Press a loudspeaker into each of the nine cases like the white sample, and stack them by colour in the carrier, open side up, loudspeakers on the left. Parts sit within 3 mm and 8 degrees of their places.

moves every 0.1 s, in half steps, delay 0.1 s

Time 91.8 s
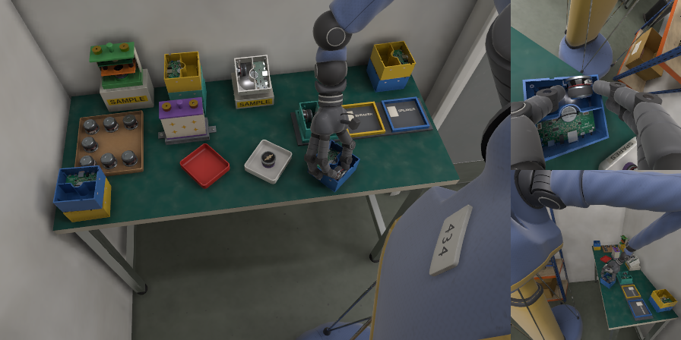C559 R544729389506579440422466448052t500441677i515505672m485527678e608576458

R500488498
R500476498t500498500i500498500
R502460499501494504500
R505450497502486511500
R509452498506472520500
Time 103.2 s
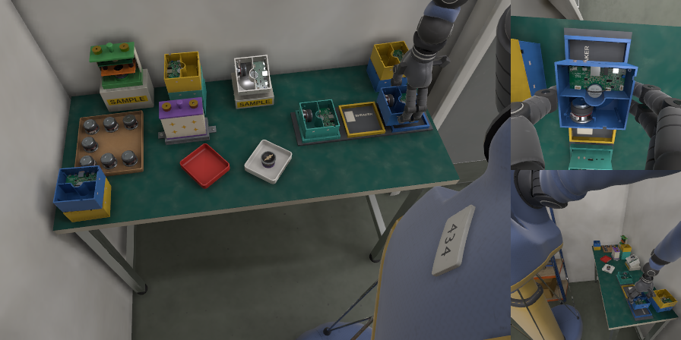C559 R599725445500600500514500401095t500439676i515556678m485556678e662549430

R527502500
R533504502498500500500
R528510503
R516514502
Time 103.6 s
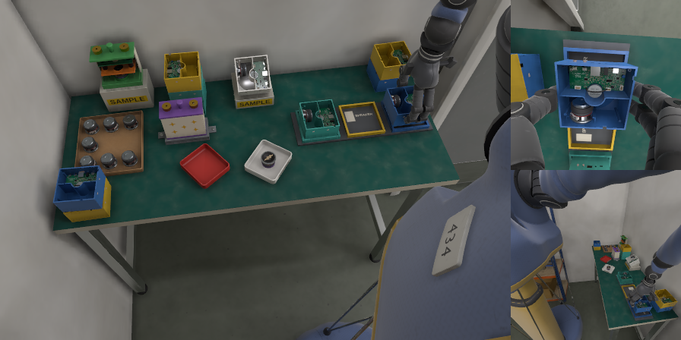C559 R605726446500600499514499401095t500439676i515556678m485556678e663548429

R504516499e491516510
R500516498e491522510
R499514498
R498508500
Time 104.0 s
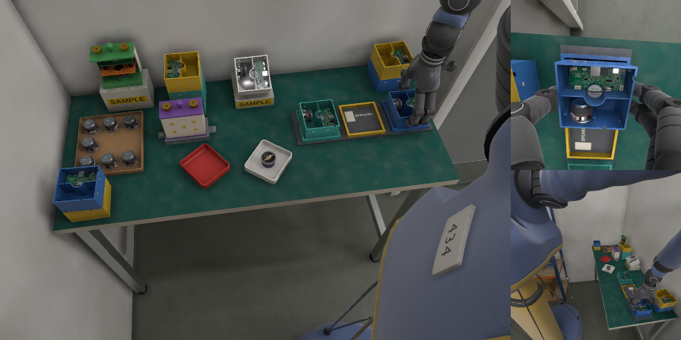C559 R606730446500600499514499401095t500439676i515556678m485556678e663550430

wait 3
Rt500508500i500494500m500494500
Rt500501500i500500501m500500501
R499496498t500499500i500501500m500502500
R499494498t500497500i500502500m500503500
R499486498t500496500i500503500m500503500
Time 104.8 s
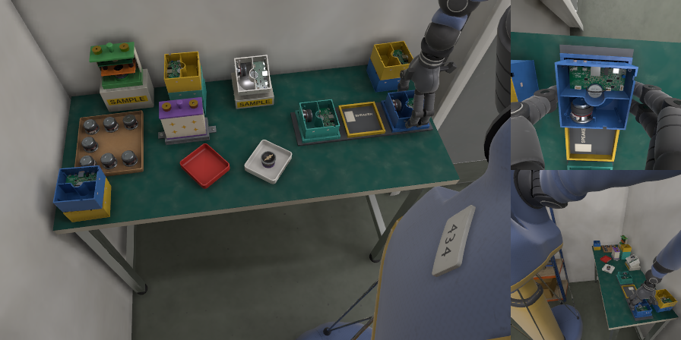C559 R606731446500600499514499401098t500438676i515558679m485558679e662551430

R499474498t500493500i500508500m500508500
R499460498t500495500
R499452498t500498500e517480481
R499458498e516484483
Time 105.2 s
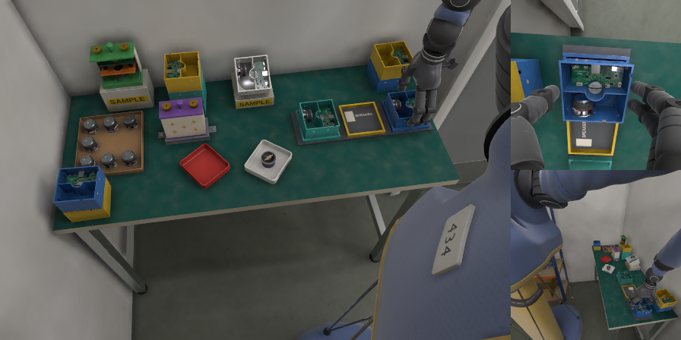C559 R606726446500600499514499401111t500432676i515564679m485565679e664548428

R498470500
R498484500
hold
R498498500
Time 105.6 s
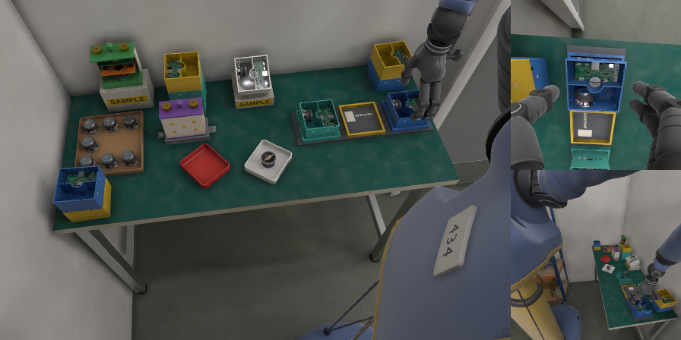C559 R606720446500600499514499401112t500432676i515566679m485566678e667544425

hold
R496496499
R486494499500504500500
R471490499500508500500
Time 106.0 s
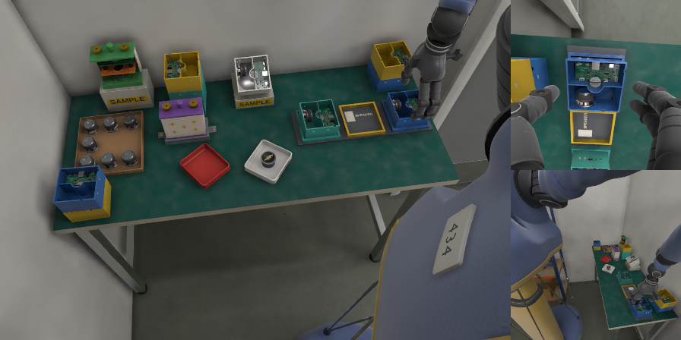C559 R606720446500600499514499401112t500432676i515566679m485566678e667544425

R446482504500514500500e483516519
R421474506500522500500e473526527
R397468509500528498500e465528537
R383466509500532498500e452534546
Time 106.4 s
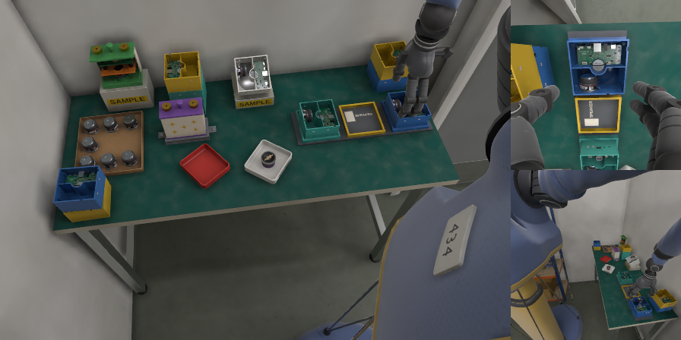C559 R596717447499600499503499400112t500432676i515566679m485566678e664546428

R376464512500534500500e443536550
R374466511500534500500e439540551
R376466510500534500500e432540552
R376468510500534500500e426540552
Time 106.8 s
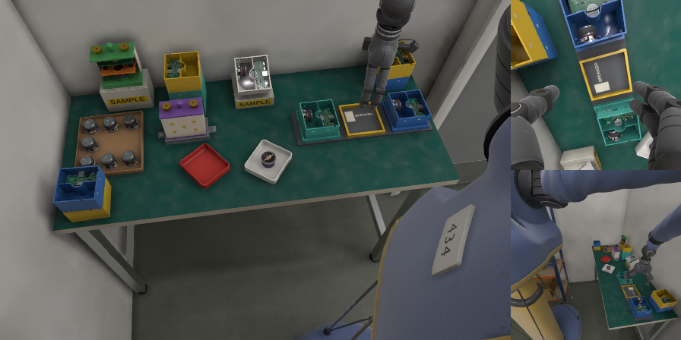C559 R571710450500600499479499402112t500432676i515566679m485566678e654553437

R376470510500534500500e418540553
R374470511500534500500e412540551
R374472511500534500500e408540548
R376474510500534500500e403538545
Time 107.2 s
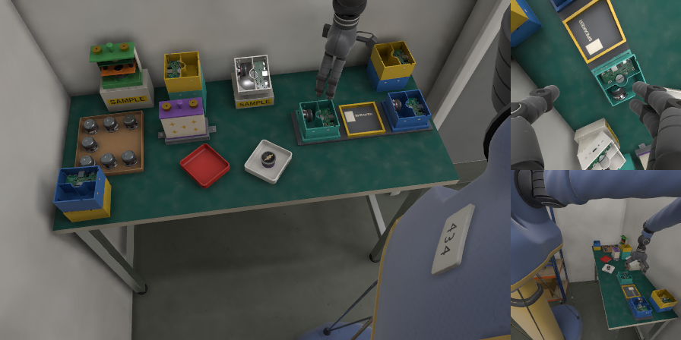C559 R544704452500600499455499410112t500432676i515566679m485566678e638561447

R374474509500534500500e402536543
R376476510500534500500
R376476510502534500500
R377478508502534500500
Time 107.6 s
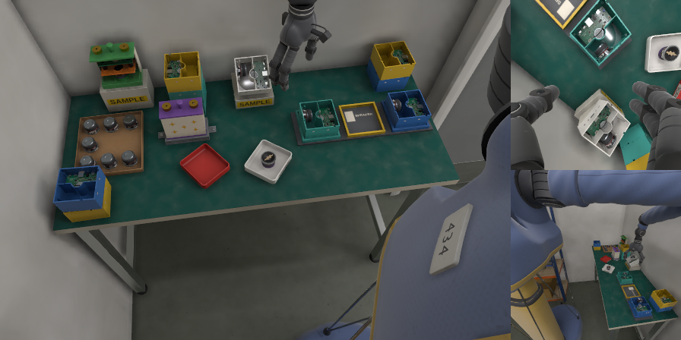C559 R518699454500600499434499425112t500432676i515566679m485566678e617569456

R376480510502534500500
R376480510500534500500
R376482510500534500500
R374484509502536500500e380520511
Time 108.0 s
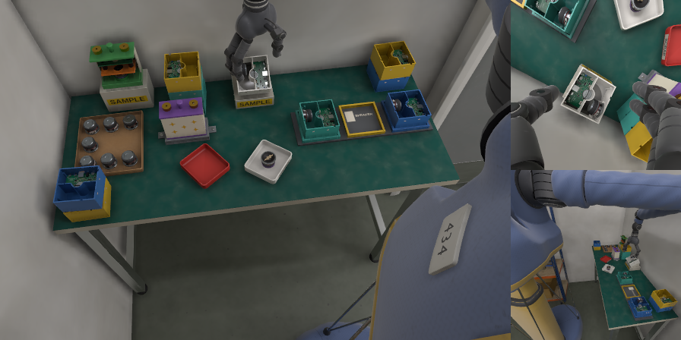C559 R491695457500600499418500443112t500432676i515566679m485566678e594574461

R374486509502536500500e377514506
R374486509502534500500
R381488509502532500500
R387492508502532500500
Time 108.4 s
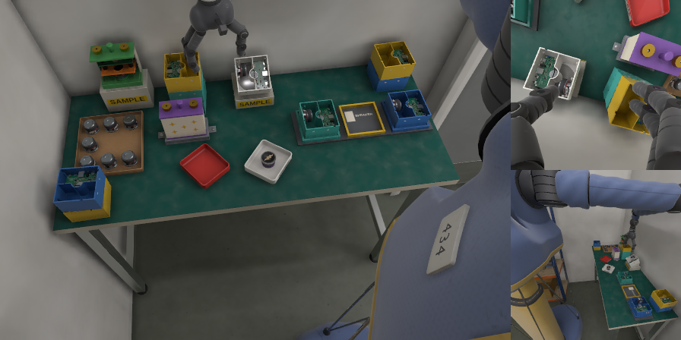C559 R464693459501600499406500467112t500432676i515566679m485566678e568578462

R408498507502526500500
R431504504502520500500e425504488
R460506503503512503500e452494493
R482502500503506503500e474494496
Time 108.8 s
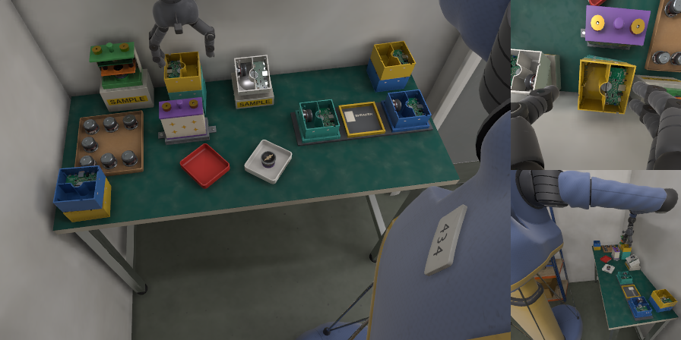C559 R444693461501600499401501486112t500432676i515566679m485566678e548580460

R499502498e492500498
Re496502499
hold
hold
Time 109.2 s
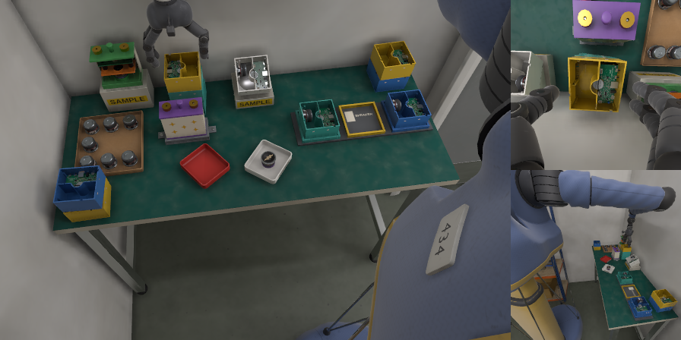C559 R441694461500600500401500489112t500432676i515566679m485567678e546579459

hold
hold
R503496497
R505496495
hold
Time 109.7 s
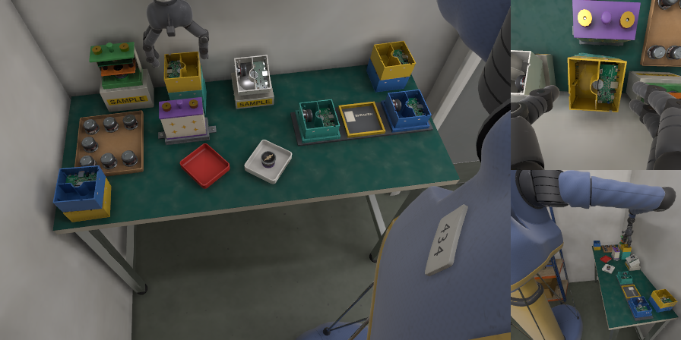C559 R441694461500600500401500488112t500432676i515566679m485567678e546579459

R505496497
hold
hold
R501508496
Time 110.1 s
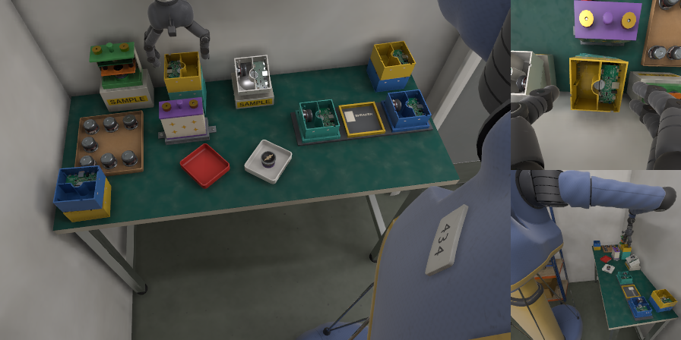C559 R442694461500600500401500488112t500432676i515566679m485567678e547579459

R501522496500502500500
R501538496
R500546498
R502540499
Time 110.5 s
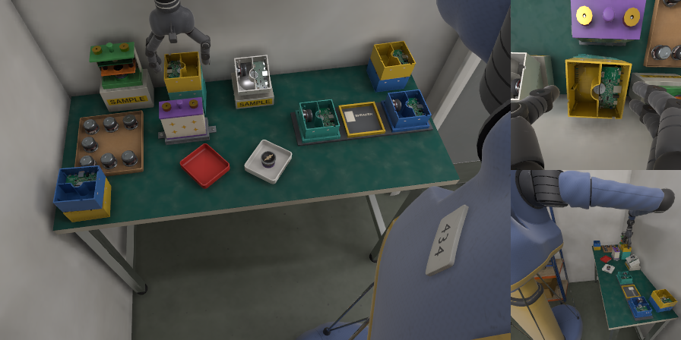C559 R442701461500600500401500489112t500432676i515566679m485567678e545581459

R503524497
R501510496
hold
hold
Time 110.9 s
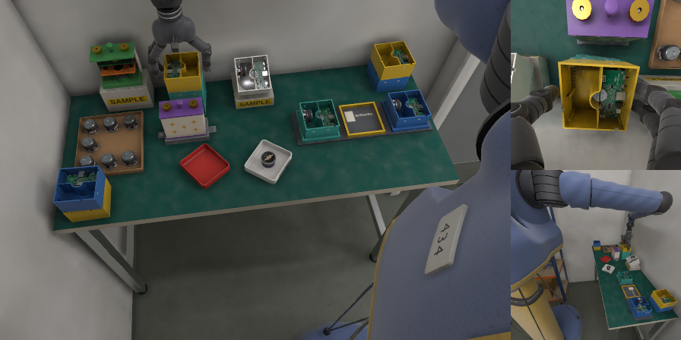C559 R442706461500600500401500489112t500432676i515566679m485567678e544583459

hold
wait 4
Rt500508500i500493499m500493499
Ri500489499m500489499
Ri500490500m500489500
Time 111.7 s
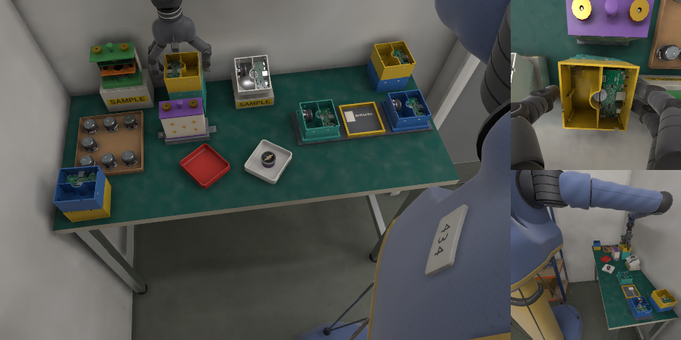C559 R442706461500600500401500489104t500436676i515562678m485563678e544583459

Rt500504500m500494500
Rt500498500i500499500m500498500
Rt500503501i500496500m500496500
Rt500509501i500492500m500493500
Rt500511500m500492500
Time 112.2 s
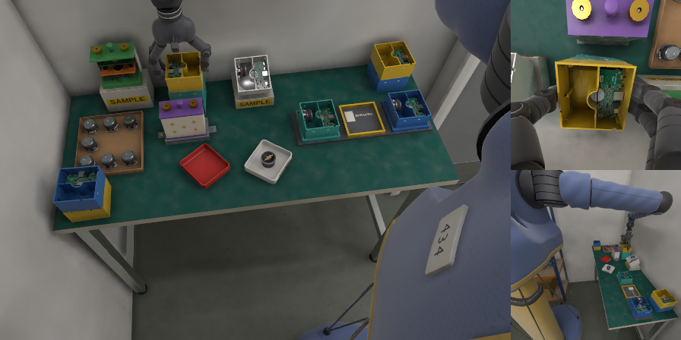C559 R442706461500600500401500489095t500438677i515555678m485556678e544583459

R500490498t500514500i500489500m500489500
R500480498
R503464495m500489500
R510448492500502500500t500513499i500489499
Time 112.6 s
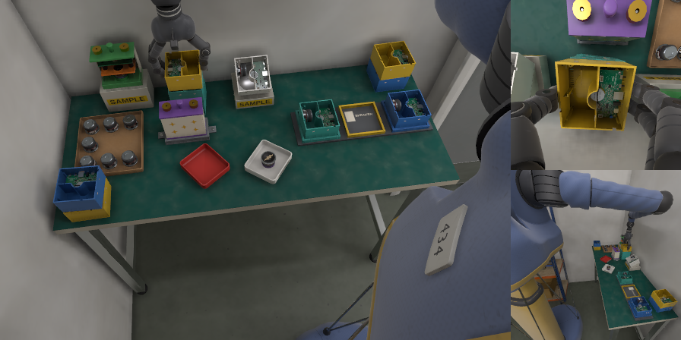C559 R442704461500600500401500489092t500440677i515554678m485555678e545583459

R525440483500506500500e525480506
R544440471500510500500e539474509
R568450456500516500500
R592466442498520500500t500512500i500491500m500490500
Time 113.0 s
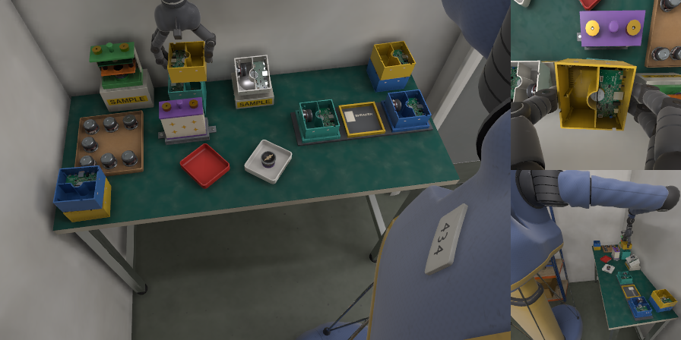C559 R448693457500600500400500495092t500440676i515554678m485554678e551578460

R606480435498524500500t500511500m500491500
R613494430498524500500t500510500i500492500
R614502428498526500500
R614508428499526498500
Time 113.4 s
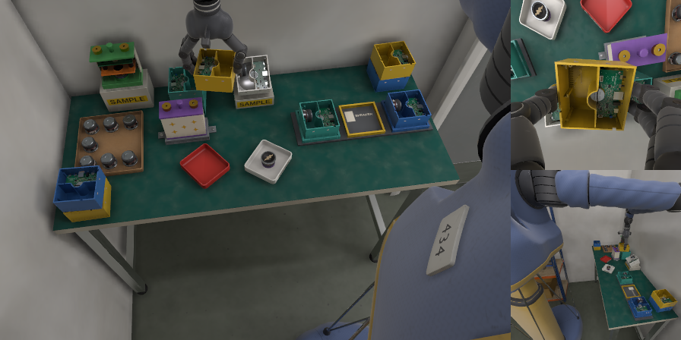C559 R470690444499600501401499512093t500440676i515554678m485554678e571576462

R614516428499526498500
R612522428498524500500
R611528430496524499500
R611534432496524499500
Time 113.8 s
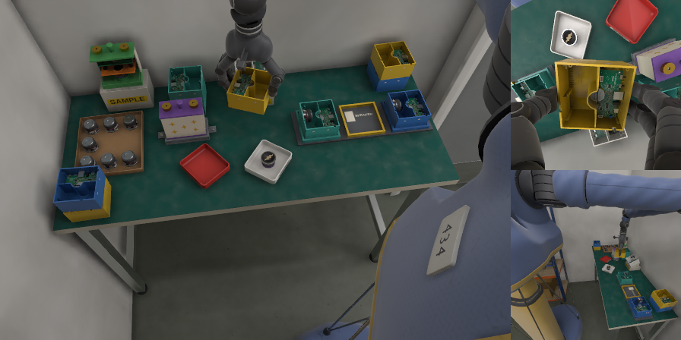C559 R494694430499600501405499530093t500439676i515554678m485554678e589576462

R610542434498524500500
R608546433498524500500
R604550434498524500500
R601554436498524500500
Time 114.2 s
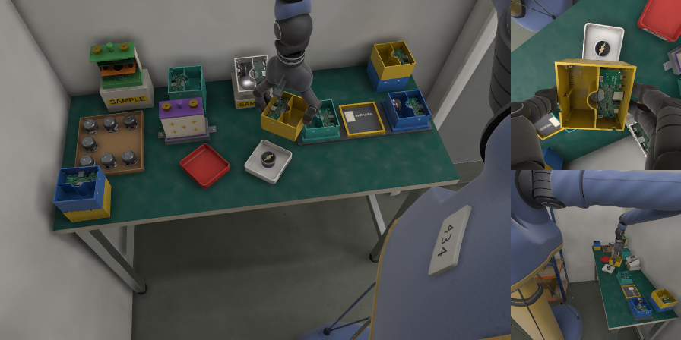C559 R516703416500600500411500546093t500439676i515554678m485554678e604573459

R599558439498522500500t500511500i500491499
R596562440500522500500
R589566445500520500500
R577570454498516500500
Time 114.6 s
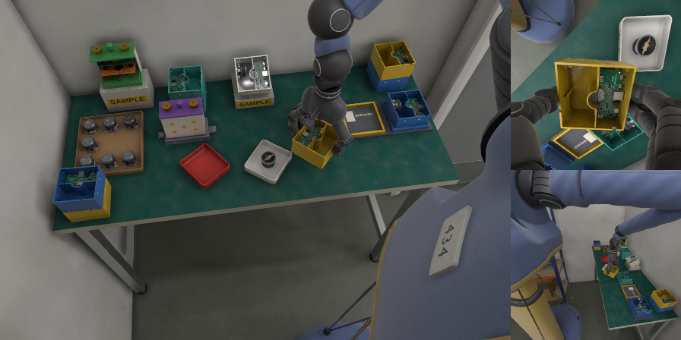C559 R537717404500600501420499560093t500440676i515554678m485554678e612572457

R557566466498512500500
R536556478500508500500
R517542488t500510500i500492500
R506526493m500492499
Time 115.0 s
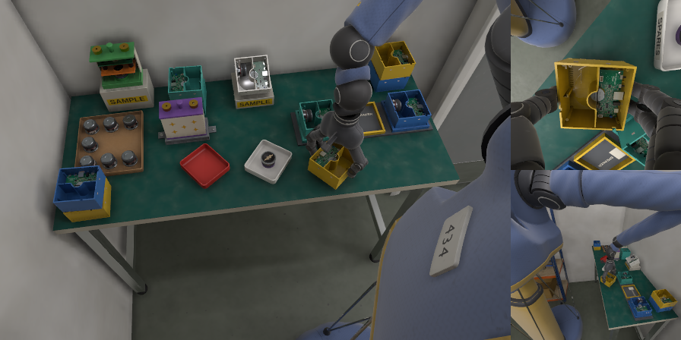C559 R547731398500600500425500567093t500440676i515554678m485554678e610574458

R501510496
hold
R502498499
hold
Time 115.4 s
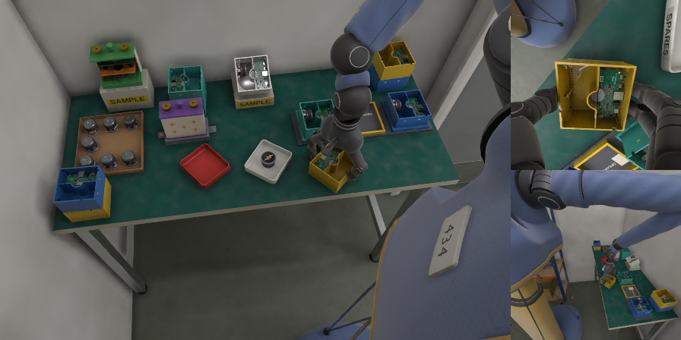C559 R548733398500600500425500566093t500440676i515554678m485555678e608576458

hold
Rt500505500i500496500m500496500
R500496498t500501500i500500501m500500501
Rt500499500i500502500m500502500
R501492496t500497500i500503500m500503500
R501486496t500496500i500504500m500504500
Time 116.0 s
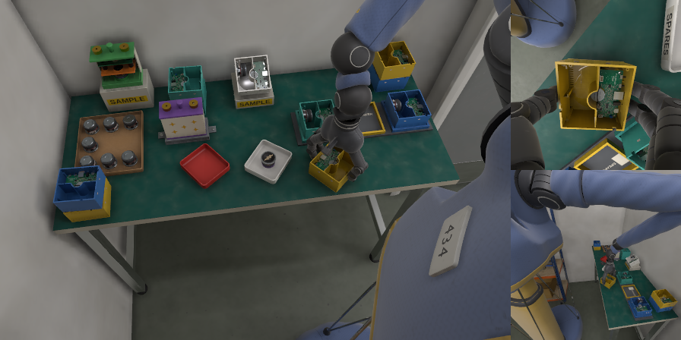C559 R548733398500600500425500566096t500438676i515556678m485557678e608576458

R500476498t500493500i500508500m500509500
R501462496t500495500i500509500m500509500
R501452496m500506500
R500456498
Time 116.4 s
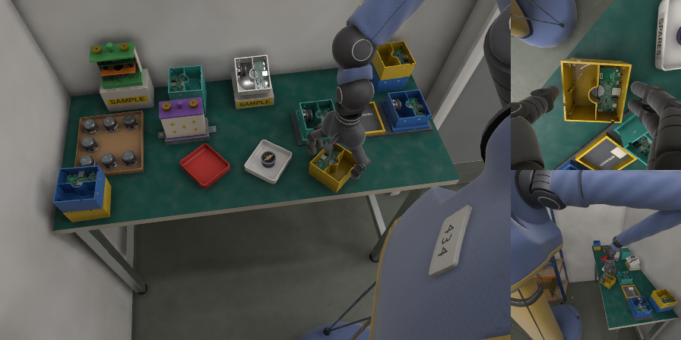C559 R548727398500600500425500566111t500432676i515565678m485565678e611574458

R501468496
R500484498
hold
hold
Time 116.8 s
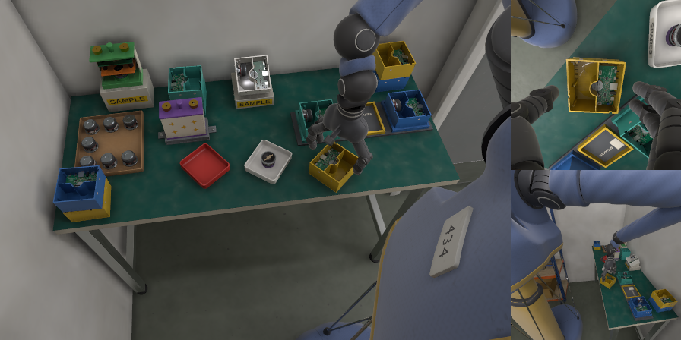C559 R548722398500600500425500566112t500432676i515566678m485566678e614570457

hold
R491492496500490500500t500509500i500497500m500496500
R478486497500478500500t500516500i500489500m500488500
R455480500500458500500t500514500i500489500
R436474501500440500500t500506500i500489500m500488500
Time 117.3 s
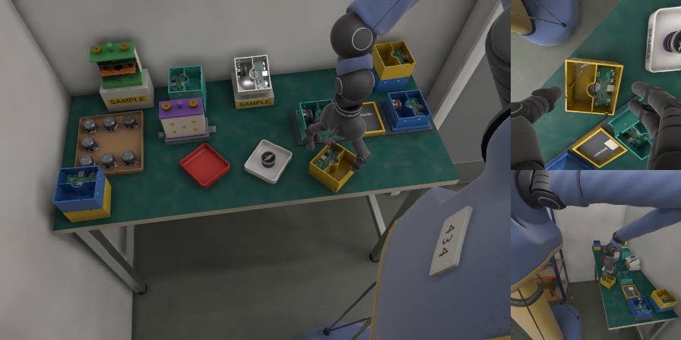C559 R545721398500600500420500561100t500440677i515563678m485562678e613571457

R415466503500422498500t500502500i500488500m500488500
R404462504500412498500t500502500i500488500m500488500
R399464503502408500500t500505500i500488500m500488500
R401468503502406500500t500511500i500488500m500488500
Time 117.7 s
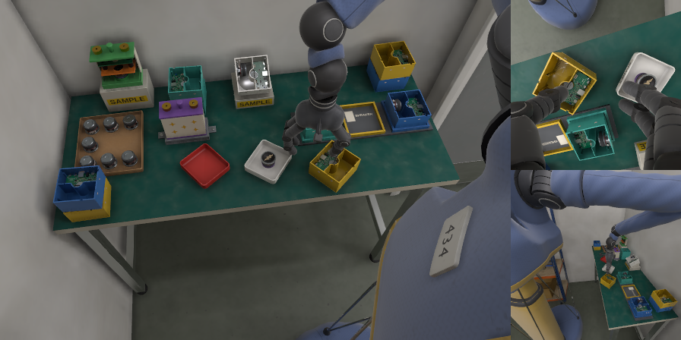C559 R529715399500600499401500512078t500446677i515548678m485547678e603577459

R401470503502406500500t500512500i500488500m500488500
R401472503502406499500t500512500i500494500m500495500e418520509
R401474503502406499500t500512500i500494500m500495500e414516506
R398476505502404500500t500501500i500497500e417512503
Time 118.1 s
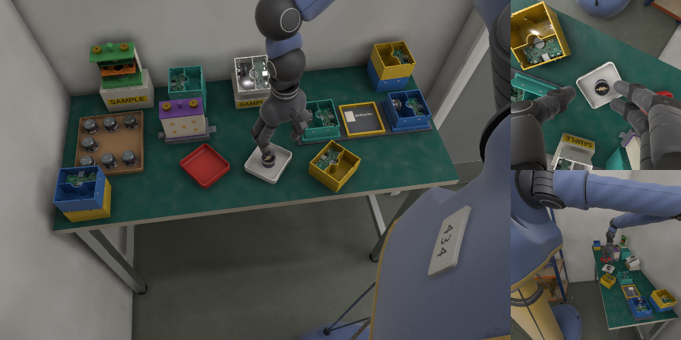C559 R508709400500600499415500447053t500459677i515535678m485534678e587582461

R399482503500406500500t500504499i500493499m500493499
R401484501500406500500t500502500i500499500m500499500
R403486502502406500500t500507499i500496499m500497499
R403490504502406500500t500502500i500501500m500501500
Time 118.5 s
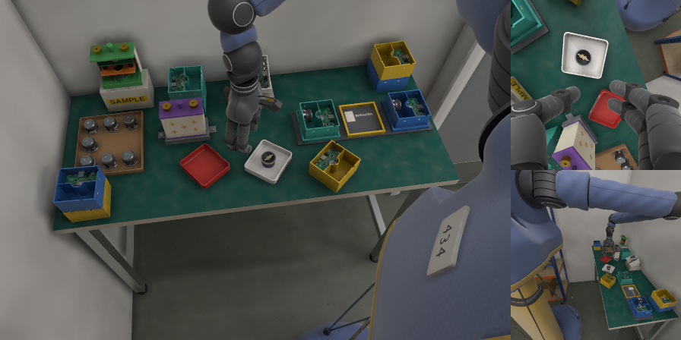C559 R486705401501600499469499405042t500465676i515530678m485529678e568586462

R403494504502406500500t500501500e420508491
R401496503502406500500
R401498503502406500500
R403502504501406502500
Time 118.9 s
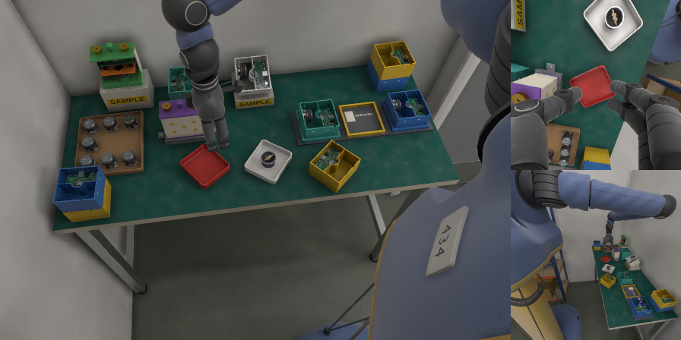C559 R465704402501600500537499407040t500468676i515530678m485530678e550588459

R405504502501408502500e428502483
R407506503501410502500
R404508504502410500500
R407514503502410500500
